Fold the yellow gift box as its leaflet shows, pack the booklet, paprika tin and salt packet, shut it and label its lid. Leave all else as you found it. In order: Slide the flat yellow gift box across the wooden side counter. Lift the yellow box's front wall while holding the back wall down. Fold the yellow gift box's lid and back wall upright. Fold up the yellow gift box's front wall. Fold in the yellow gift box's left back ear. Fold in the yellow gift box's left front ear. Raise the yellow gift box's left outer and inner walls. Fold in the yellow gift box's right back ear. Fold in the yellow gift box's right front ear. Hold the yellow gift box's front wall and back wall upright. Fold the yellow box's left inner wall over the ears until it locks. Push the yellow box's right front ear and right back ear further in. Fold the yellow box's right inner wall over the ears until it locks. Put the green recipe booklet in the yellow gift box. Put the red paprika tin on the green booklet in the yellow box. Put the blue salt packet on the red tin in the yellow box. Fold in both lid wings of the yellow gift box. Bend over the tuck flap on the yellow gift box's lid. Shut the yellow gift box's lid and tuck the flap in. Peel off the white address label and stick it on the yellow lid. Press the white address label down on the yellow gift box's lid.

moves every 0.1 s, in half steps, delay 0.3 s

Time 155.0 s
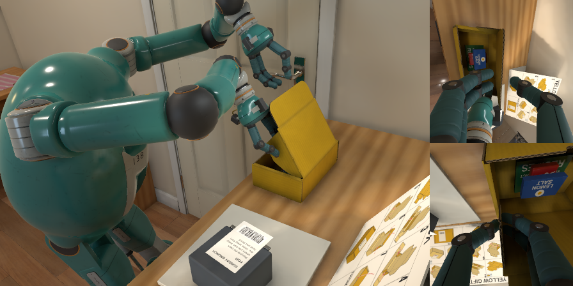C531 R528626444546581464566496575000t500492644i512506645m488507646e485571394 L534589473548579461561438451026t500522645i512479646m488479646e492580560

R501502496 L504502495 B499498505
R500502500
hold
hold
hold
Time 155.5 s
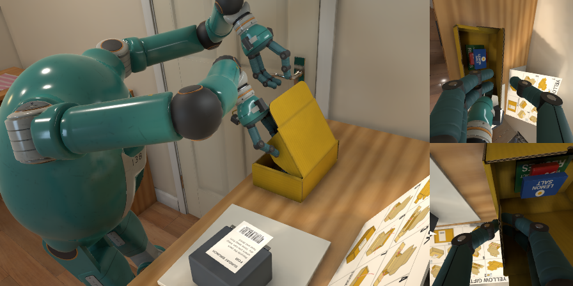C531 R528626444546581463566496575000t500492644i512506645m488507646e486571394 L534589473549578462561438451026t500522645i512479646m488479646e489580559

R500500500i500484492m500484492 L513520492498500499500
L527540484499502497500
L527540484
L517528487498500499500t500497500i500504500m500504500
L509516492t500496500i500505500
Lm500504500
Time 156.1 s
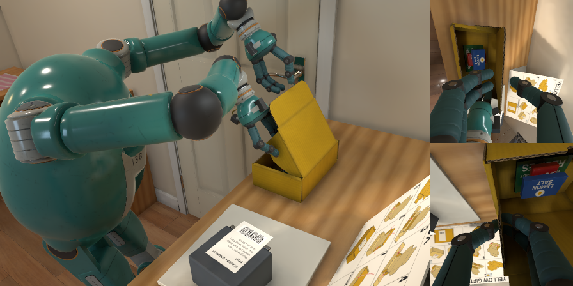C531 R528626444546581463566496575000t500492644i512506645m488507646e486571393 L538594471549578461560437451026t500522645i512479646m488479646e490584558

Lt500496500i500505500m500504500
L500500500t500496500i500505500m500504500
Lt500496500i500505500m500504500
Lt500496500i500505500m500505500
Lt500496500i500505500m500504500
